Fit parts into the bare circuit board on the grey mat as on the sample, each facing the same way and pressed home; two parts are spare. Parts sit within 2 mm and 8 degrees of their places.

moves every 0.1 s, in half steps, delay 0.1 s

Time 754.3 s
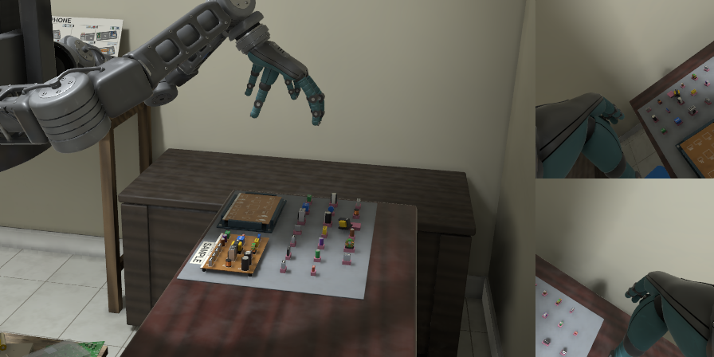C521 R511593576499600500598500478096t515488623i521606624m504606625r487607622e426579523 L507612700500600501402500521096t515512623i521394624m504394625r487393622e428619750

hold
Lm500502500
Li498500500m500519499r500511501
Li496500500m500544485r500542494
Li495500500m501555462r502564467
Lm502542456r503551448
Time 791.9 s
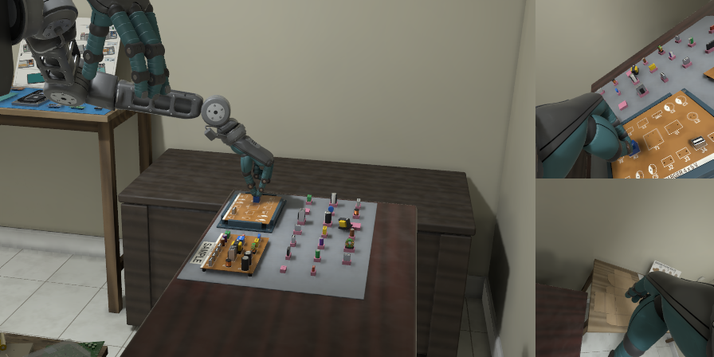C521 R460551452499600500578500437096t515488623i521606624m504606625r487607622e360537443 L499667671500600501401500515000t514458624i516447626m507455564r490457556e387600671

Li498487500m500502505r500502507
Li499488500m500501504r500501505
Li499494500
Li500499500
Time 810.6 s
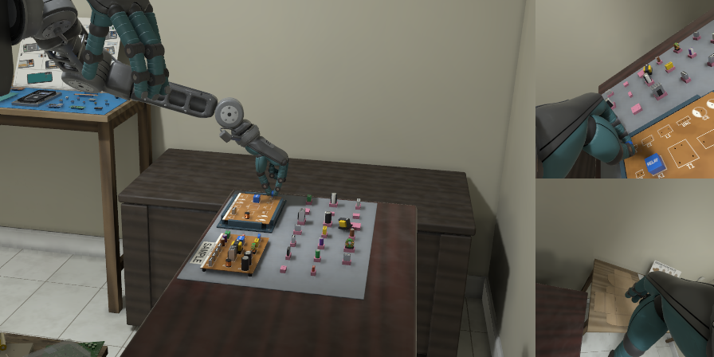C521 R460551452499600500578500437096t515488623i521606624m504606625r487607622e360537443 L509668676505600501401505514000t516462624i517446626m506455563r490457556e397593676

L499508498
hold
hold
hold
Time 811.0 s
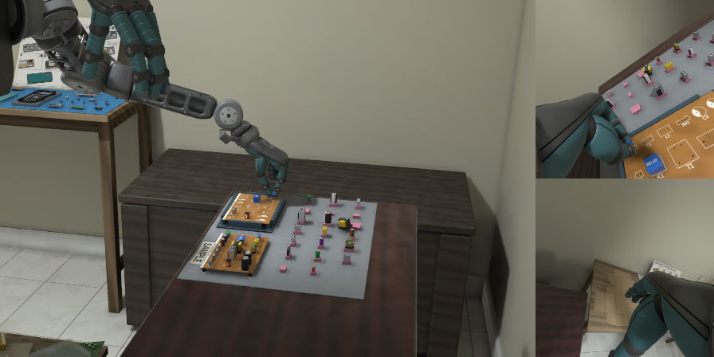C521 R460551452499600500578500437096t515488623i521606624m504606625r487607622e360537443 L509668676506600501401506514000t517462624i517447626m506455563r490457556e397593676

L498500501
L498496501500502500500
L498496501498502497500
L499498503496504493500
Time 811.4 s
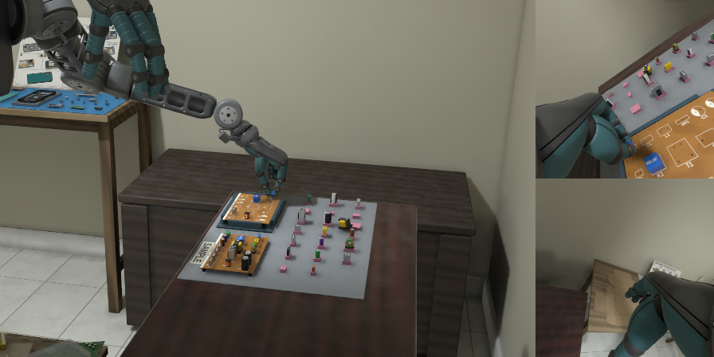C521 R460551452499600500578500437096t515488623i521606624m504606625r487607622e360537443 L509668676506600500401506515000t517462624i517446626m506455563r490457556e397593676

L499504503
L501508502
hold
hold
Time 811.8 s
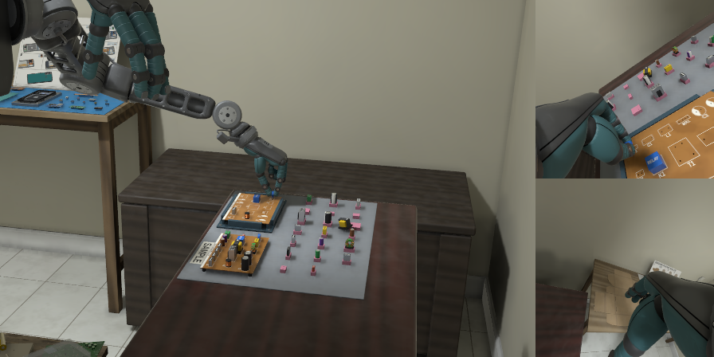C521 R460551452499600500578500437096t515488623i521606624m504606625r487607622e360537443 L509668676509600498402509516000t517462624i517447626m506455563r490457556e397594676

hold
L497500499
L497496499
hold
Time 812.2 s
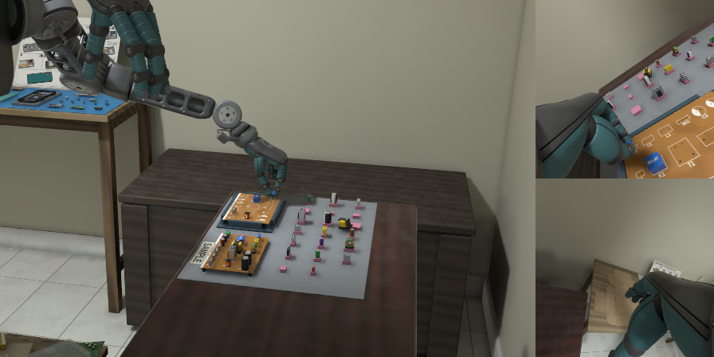C521 R460551452499600500578500437096t515488623i521606624m504606625r487607622e360537443 L509668676509600499402509516000t517462624i517446626m506455563r490457556e397594676

L498498501
L498504501
L499508498
hold
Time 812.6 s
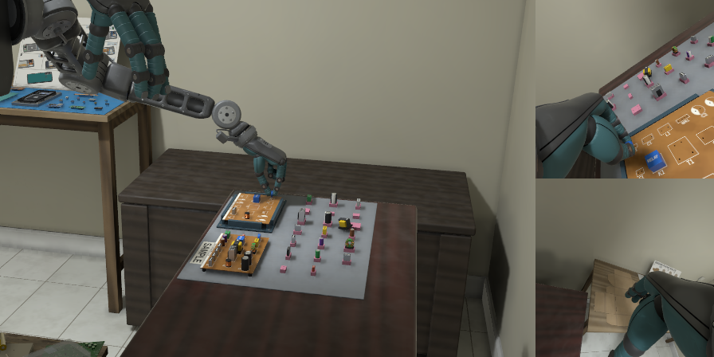C521 R460551452499600500578500437096t515488623i521606624m504606625r487607622e360537443 L508668676509600498402509516000t517462624i517446626m506455563r490457556e396594676

L500504500501500502500
hold
hold
L497500499t501492498i501509497
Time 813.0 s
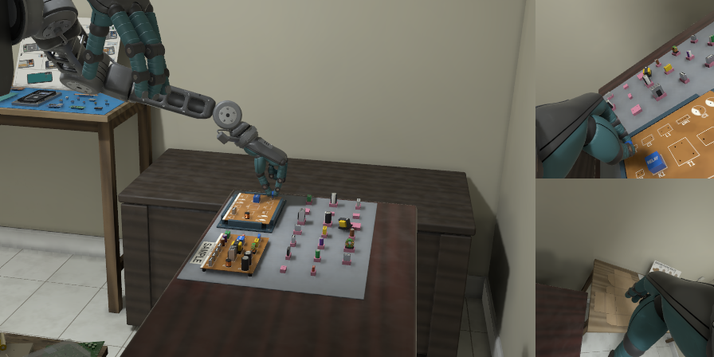C521 R460551452499600500578500437096t515488623i521606624m504606625r487607622e360537443 L509668676508600499402508516000t517462624i517446626m506455563r490457556e397594676

L497496499
L500496500500498500500
L502498499
L502504499
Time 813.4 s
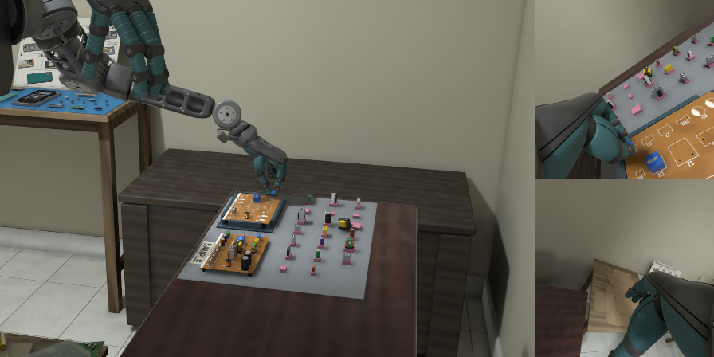C521 R460551452499600500578500437096t515488623i521606624m504606625r487607622e360537443 L509668676508600499401508515000t516462624i517446626m506455563r490457556e396594676

L502508499
hold
hold
hold
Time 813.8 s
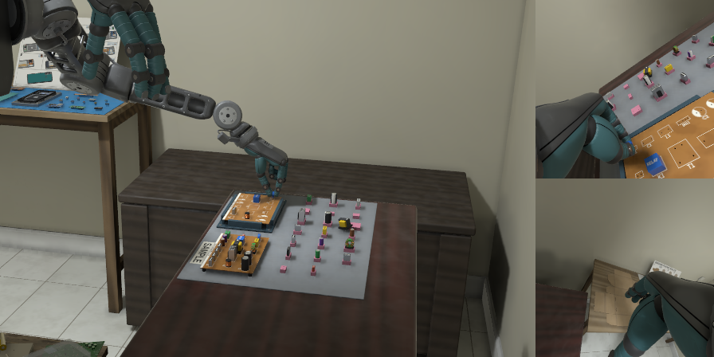C521 R460551452499600500578500437096t515488623i521606624m504606625r487607622e360537443 L509668676508600499401508515000t517461624i517446626m506455563r490457556e397594675

L497500499
L498496501
L497496502501500497500
L497500502499502496500t500491497
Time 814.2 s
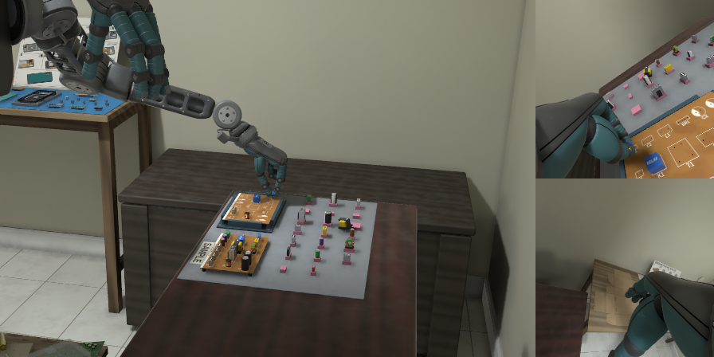C521 R460551452499600500578500437096t515488623i521606624m504606625r487607622e360537443 L509668676508600499402508515000t517462625i517446626m506455563r490457556e396594676

L497506502
L498506501499500498500
L500504500
hold
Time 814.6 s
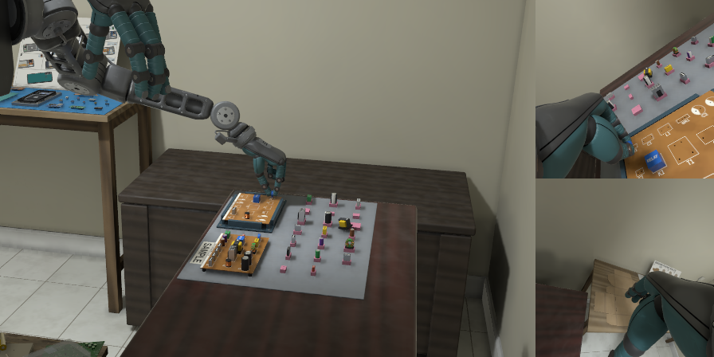C521 R460551452499600500578500437096t515488623i521606624m504606625r487607622e360537443 L508668676511599498402511516000t516461624i517446626m506455563r490457556e395594675

hold
L497500499
L497496499
L499498498499498503500
L502500499501498504500
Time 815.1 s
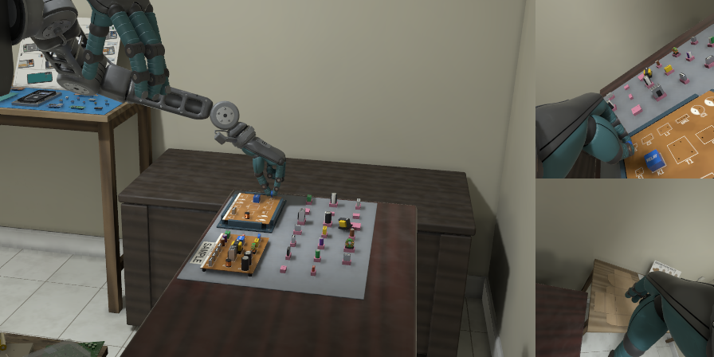C521 R460551452499600500578500437096t515488623i521606624m504606625r487607622e360537443 L508668676510599498402510516000t516461624i517446626m506455563r490457556e395594675

L503502498
L502506499
L499506498
L497504499
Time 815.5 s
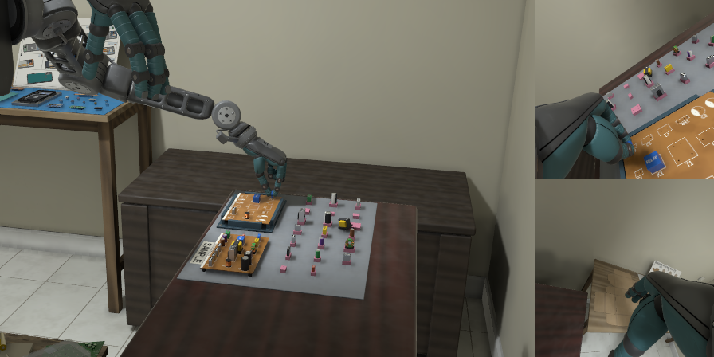C521 R460551452499600500578500437096t515488623i521606624m504606625r487607622e360537443 L509668676509600499401509515000t516461624i517446626m506455563r490457556e396594675

hold
hold
L497500499t501491497i501511496
L497496499t502489496i502514495
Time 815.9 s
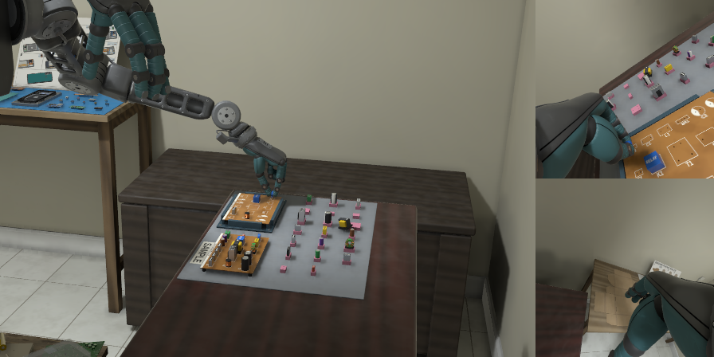C521 R460551452499600500578500437096t515488623i521606624m504606625r487607622e360537443 L508668676509600499401509515000t516461624i517446626m506455563r490457556e396594675

L501496502501500502500t502488496
L504498502502500503500
hold
hold
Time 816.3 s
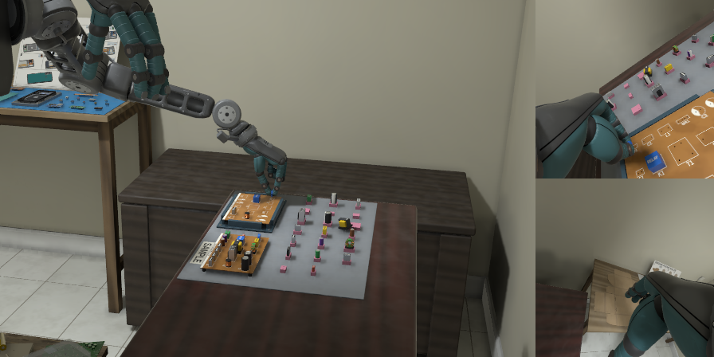C521 R460551452499600500578500437096t515488623i521606624m504606625r487607622e360537443 L509668676507600500401507515000t516461624i516447626m506455563r490457556e397593676

hold
L500502500
L501504502
L500506500
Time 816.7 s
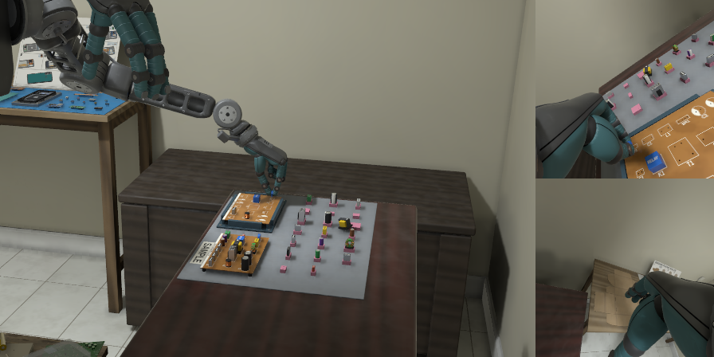C521 R460551452499600500578500437096t515488623i521606624m504606625r487607622e360537443 L509668676507600500401507515000t516461624i516447626m506455563r490457556e397593676

L500508500
L500510500
hold
hold
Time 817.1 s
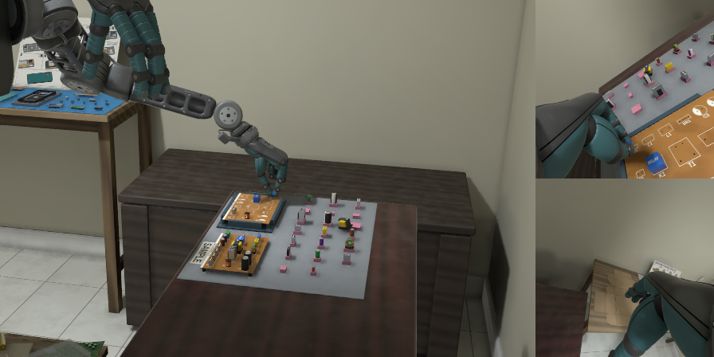C521 R460551452499600500578500437096t515488623i521606624m504606625r487607622e360537443 L509669676507600500401507515000t516461624i516447626m506455563r490457556e397594676

L497506499
L494504499
hold
L498502501
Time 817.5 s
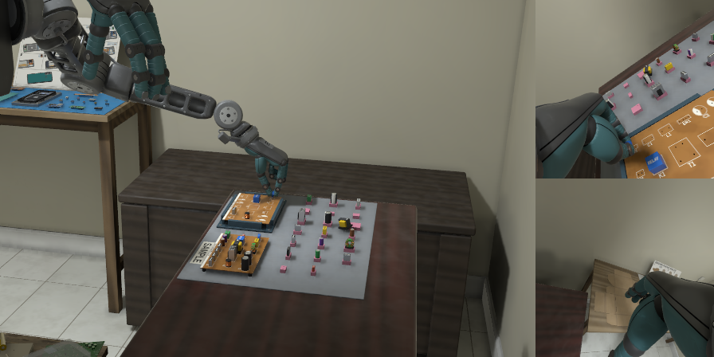C521 R460551452499600500578500437096t515488623i521606624m504606625r487607622e360537443 L509669676507600500401507515000t516461624i516446626m506455563r490457556e397594676

hold
L501502502
L501500502
L503500501
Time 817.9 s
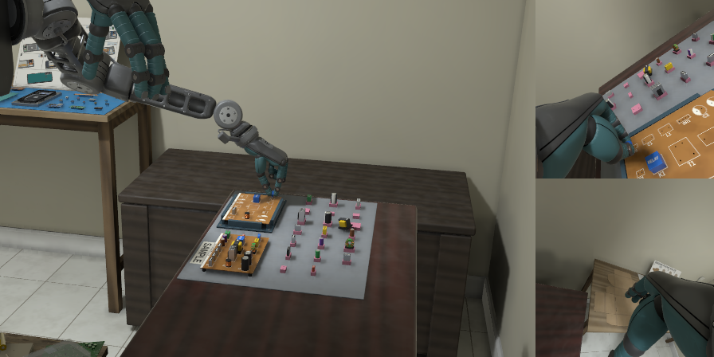C521 R460551452499600500578500437096t515488623i521606624m504606625r487607622e360537443 L509668676507600500401507515000t516461624i516446626m506455563r490457556e397594676

L503502498
L503504498
L502506499
L500506500
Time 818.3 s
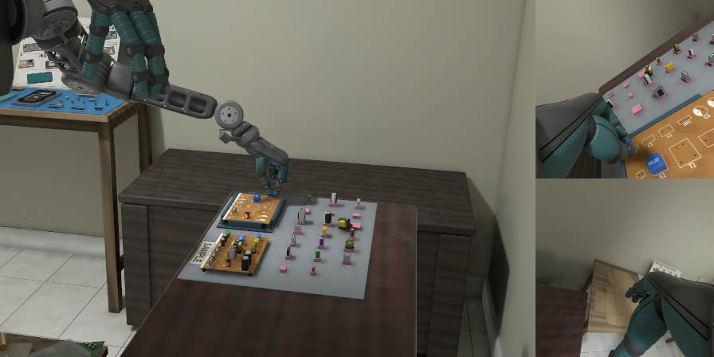C521 R460551452499600500578500437096t515488623i521606624m504606625r487607622e360537443 L509669676507600500401507515000t516461624i516447626m506455563r490457556e398594676

hold
L498504497
L497502495t500488496
L498504497
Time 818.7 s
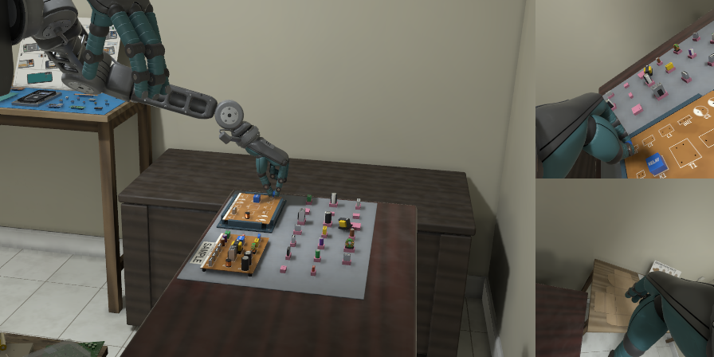C521 R460551452499600500578500437096t515488623i521606624m504606625r487607622e360537443 L509669676507600500401507515000t516461624i516447626m506455563r490457556e398594676

L499502498
L496500498
L496504498
L497506499
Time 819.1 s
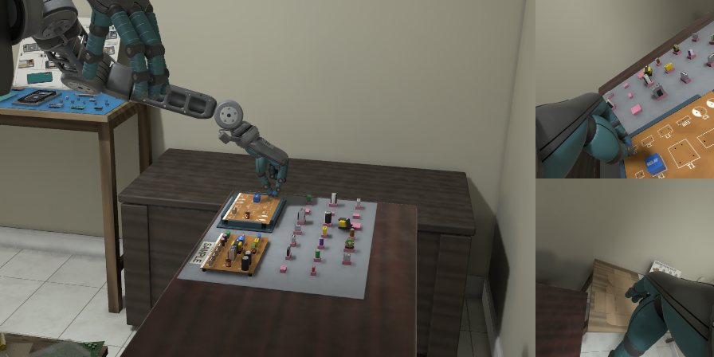C521 R460551452499600500578500437096t515488623i521606624m504606625r487607622e360537443 L509668676507600500401507515000t514461624i516446626m506455563r490457556e397594676

L497506499t503488496
L497508499
hold
L494506499
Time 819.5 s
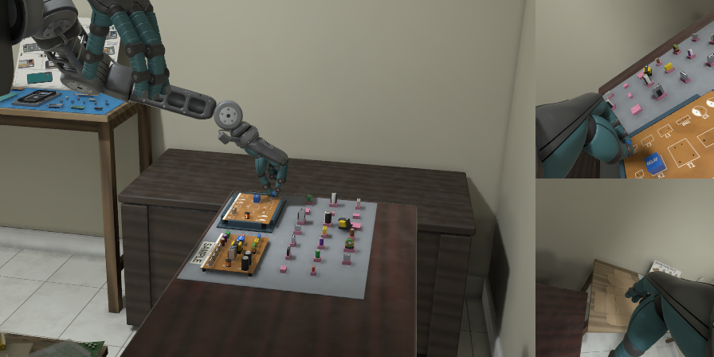C521 R460551452499600500578500437096t515488623i521606624m504606625r487607622e360537443 L509669676507600500401507515000t514461624i516446626m506455563r490457556e397594675

L493504500
L494504502
L494504502
L495502503
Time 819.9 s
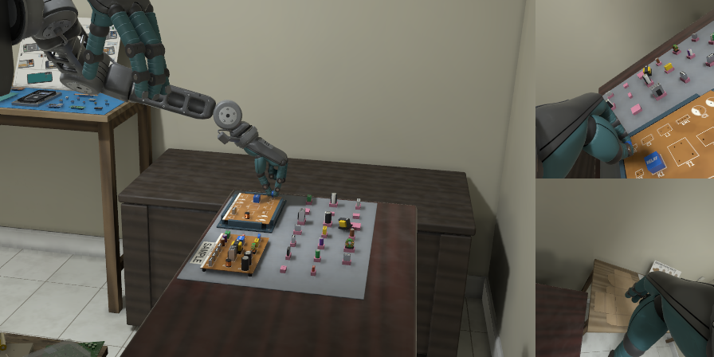C521 R460551452499600500578500437096t515488623i521606624m504606625r487607622e360537443 L509669676507600500401507515000t515461624i516446626m506455563r490457556e397594676

L498504504
L498506501
L500508500
L499508498
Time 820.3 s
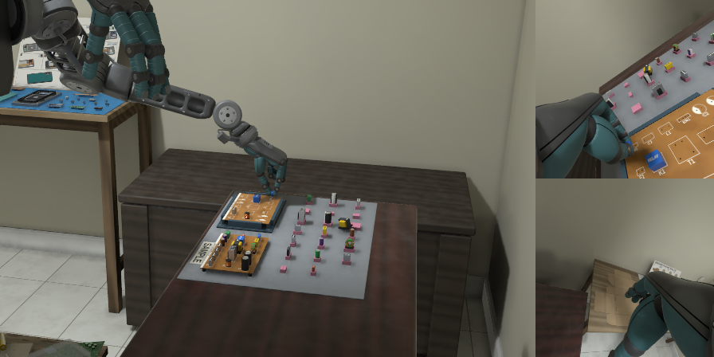C521 R460551452499600500578500437096t515488623i521606624m504606625r487607622e360537443 L509669677507600500401507515000t515461624i516446626m506455563r490457556e397594676

hold
L497504499
L497504502
L498504501
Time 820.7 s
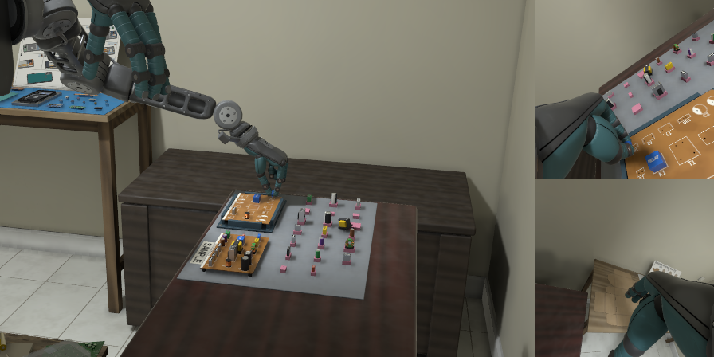C521 R460551452499600500578500437096t515488623i521606624m504606625r487607622e360537443 L509669677507600500401507515000t515461624i516446626m506455563r490457556e397594676

L500500500
L501502502
L504502502
L504500499
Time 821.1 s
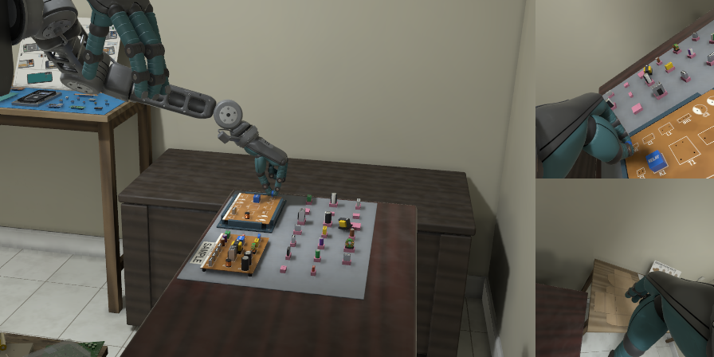C521 R460551452499600500578500437096t515488623i521606624m504606625r487607622e360537443 L509669677507600500401507515000t515461624i516447626m506455563r490457556e397594676

L503500498
L502504499
hold
L500506500
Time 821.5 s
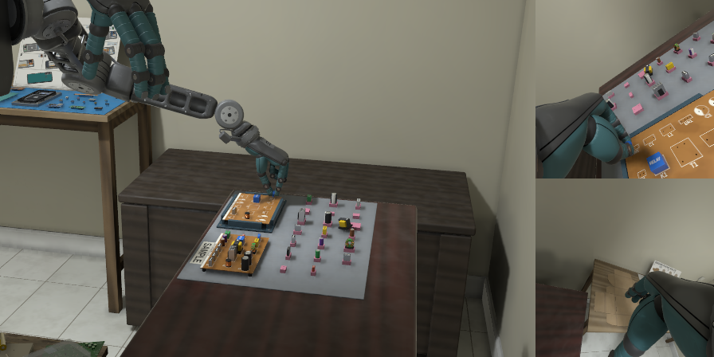C521 R460551452499600500578500437096t515488623i521606624m504606625r487607622e360537443 L510669677507600500401507515000t515461624i516447626m506455563r490457556e398594676

hold
L499506498
L499508498
hold
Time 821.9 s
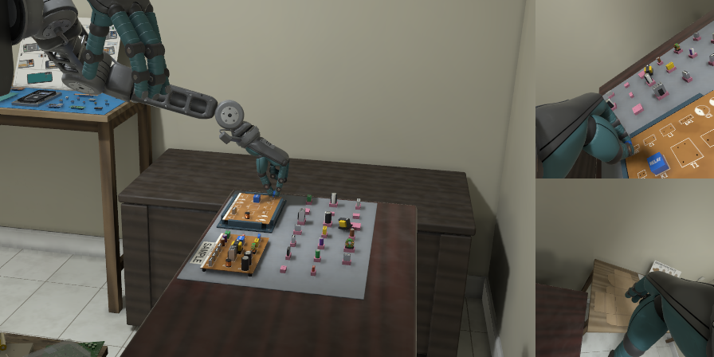C521 R460551452499600500578500437096t515488623i521606624m504606625r487607622e360537443 L510669677507600500401507515000t515461624i516447626m506455563r490457556e398594675

hold
hold
hold
hold
L496506498
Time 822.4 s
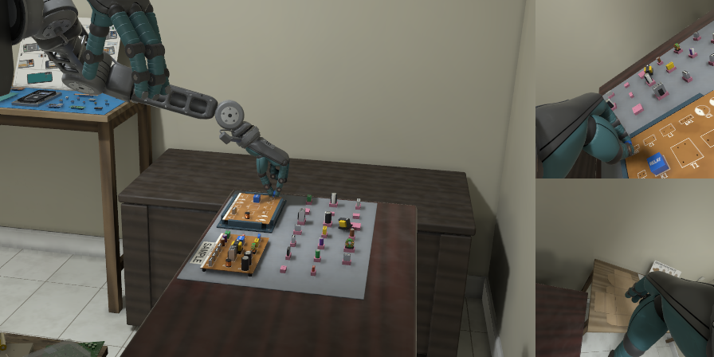C521 R460551452499600500578500437096t515488623i521606624m504606625r487607622e360537443 L510669677507600500401507515000t515461624i516447626m506455563r490457556e398594675

hold
hold
L499504498499500503500
L499504496
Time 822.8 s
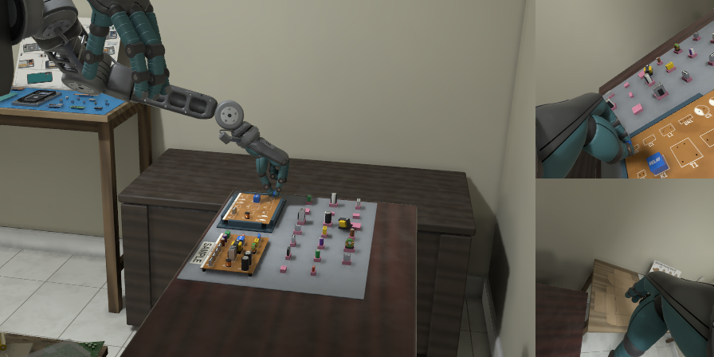C521 R460551452499600500578500437096t515488623i521606624m504606625r487607622e360537443 L510669677507600500401507515000t515461624i516446626m506455563r490457556e398594675

L499504496
L498502494
hold
L499504498t504488496
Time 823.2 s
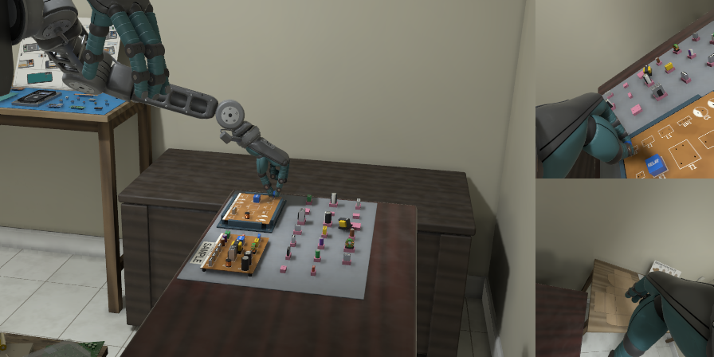C521 R460551452499600500578500437096t515488623i521606624m504606625r487607622e360537443 L510669676506600500401506515000t515461624i516446626m506455563r490457556e398594676

L500506500
L498508501
L498508501
hold
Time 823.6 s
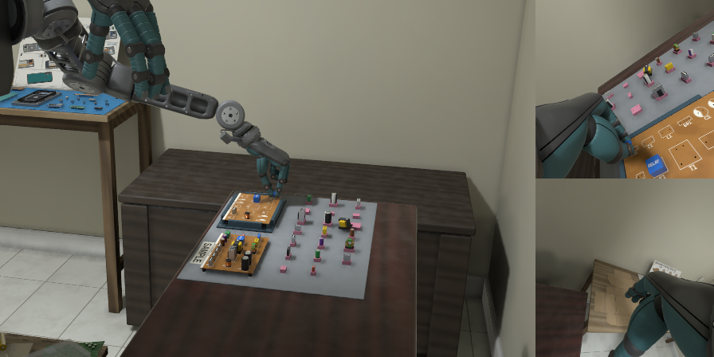C521 R460551452499600500578500437096t515488623i521606624m504606625r487607622e360537443 L510669676506600500401506515000t516461624i516446626m506455563r490457556e398594675

L496504498
L494504499
hold
L497508499
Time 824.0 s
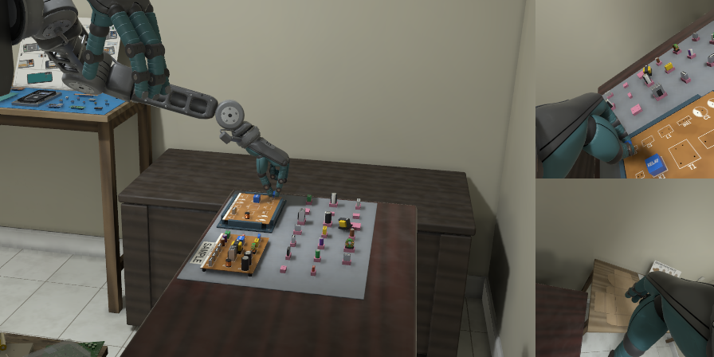C521 R460551452499600500578500437096t515488623i521606624m504606625r487607622e360537443 L510669676506600500401506515000t516461624i516446626m506455563r490457556e398594676

hold
L497508499
L494508499
L491506497
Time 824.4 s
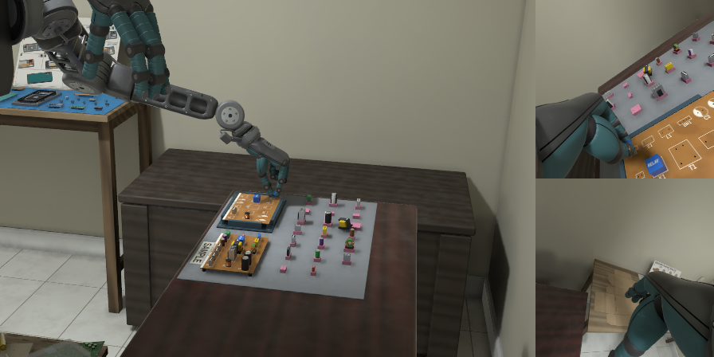C521 R460551452499600500578500437096t515488623i521606624m504606625r487607622e360537443 L510669676506600500401506515000t516461624i516446626m506455563r490457556e398594675

hold
L493504497
L497498499
L498502501
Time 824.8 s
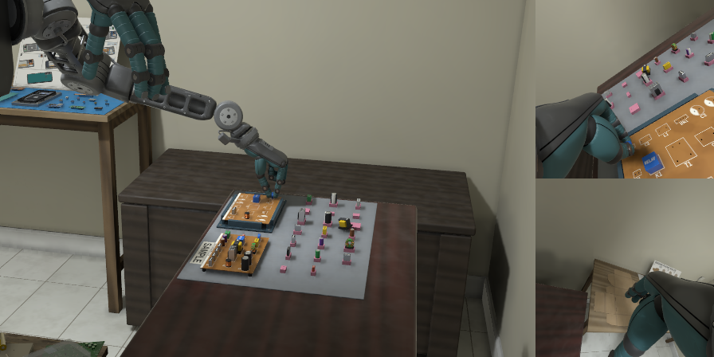C521 R460551452499600500578500437096t515488623i521606624m504606625r487607622e360537443 L509669675506600500401506515000t516461624i516446626m506455563r490457556e397594675

L498506501
L500508500502500499500t502488495
L500510500
L497510499499500498500
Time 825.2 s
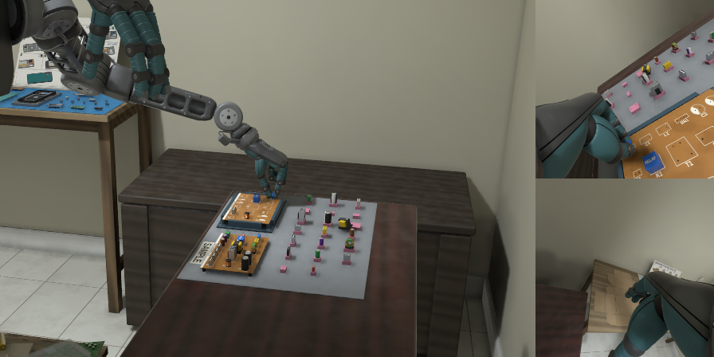C521 R460551452499600500578500437096t515488623i521606624m504606625r487607622e360537443 L509670676507600500401507515000t516461624i516446626m506455563r490457556e397594675

L497510499
hold
Lt501489496i502514494
L497508499499500503500
hold
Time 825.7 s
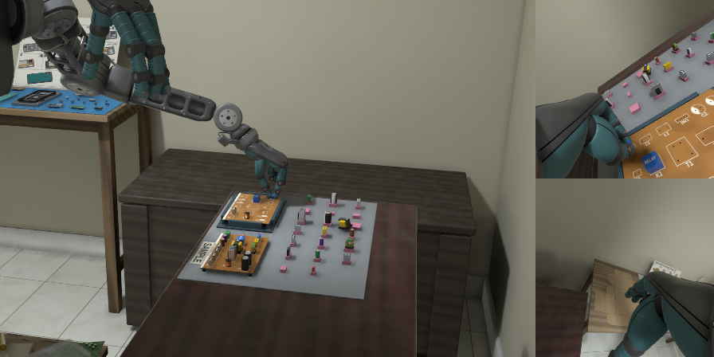C521 R460551452499600500578500437096t515488623i521606624m504606625r487607622e360537443 L509670676507600500401507515000t516461624i516447626m506455563r490457556e397595675

L497508499499500503500
L499500498500500500500
hold
hold
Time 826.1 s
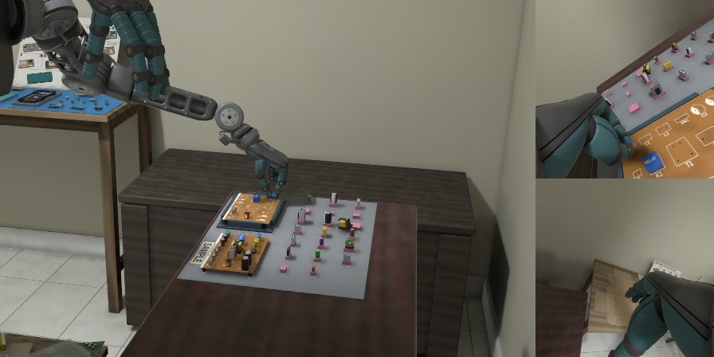C521 R460551452499600500578500437096t515488623i521606624m504606625r487607622e360537443 L509670676506600499401506515000t516461624i516447626m506455563r490457556e398594675

hold
hold
Lt501493498i502508497
L500502500t500499500i500501500
Lt500502500i500498500
Lt500504500i499496500
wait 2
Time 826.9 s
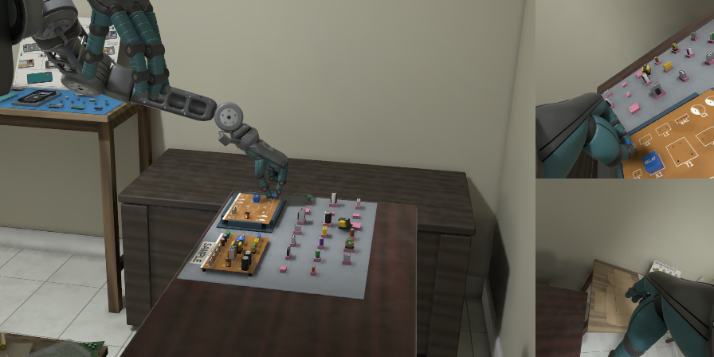C521 R460551452499600500578500437096t515488623i521606624m504606625r487607622e360537443 L509670676506600499401507515000t516463624i516445626m506455563r490457556e398594675

Lt500503500
hold
Lt500503501
Lt500503501
Lt500504501
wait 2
L497496499
L497488499
